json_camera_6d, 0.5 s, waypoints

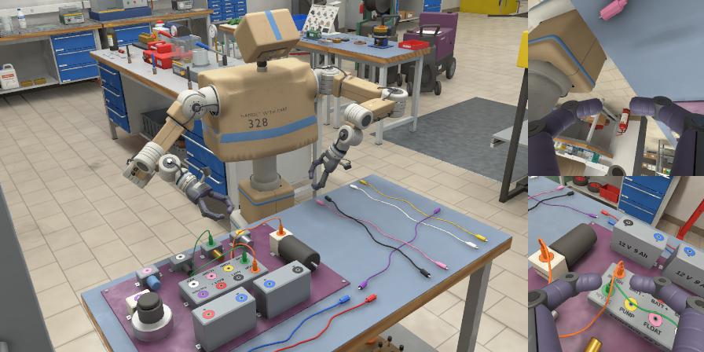R -105 117 1409, 77 60 -21, -45 29 -84, 27, tips 0 -22 130, 0 21 131. L 171 24 1746, -51 68 52, 13 66 -74, 26, tips 0 21 130, 0 -21 131. Base. Camera 906, -4 -90 -44
{"right": {"position": [-0.105, 0.117, 1.409], "rotation": [0.444, -0.748, -0.494, -0.452, 0.289, -0.844], "gripper": 0.027, "thumb": [0.000, -0.022, 0.130], "index": [0.000, 0.021, 0.131]}, "left": {"position": [0.171, 0.024, 1.746], "rotation": [0.850, 0.310, 0.425, 0.127, 0.664, -0.737], "gripper": 0.026, "thumb": [0.000, 0.021, 0.130], "index": [0.000, -0.021, 0.131]}, "base": [0.000, 0.000, 0.000]}

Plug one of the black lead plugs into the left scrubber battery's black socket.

{"right": {"position": [-0.101, 0.107, 1.401], "rotation": [0.476, -0.761, -0.441, -0.374, 0.278, -0.885], "gripper": 0.026, "thumb": [0.000, -0.021, 0.131], "index": [0.000, 0.021, 0.130]}, "left": {"position": [0.212, 0.024, 1.802], "rotation": [0.749, 0.630, -0.203, -0.574, 0.466, -0.673], "gripper": 0.026, "thumb": [0.000, 0.022, 0.130], "index": [0.000, -0.021, 0.131]}, "base": [0.000, 0.000, -0.001]}
